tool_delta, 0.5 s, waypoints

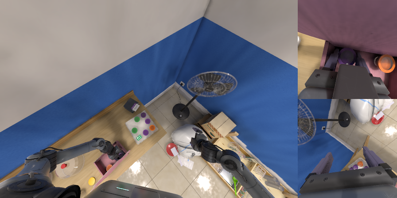R 313 739 45, 7 91 42, -16 42 -89, 94. L -244 1009 -106, 39 85 -37, -69 0 -72, 54. Base. Head 10 66. Camera 1046, 0 91 41, 100 0 0

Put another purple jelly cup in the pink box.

R500500500 L502500494500500500515 B500500500 E500500
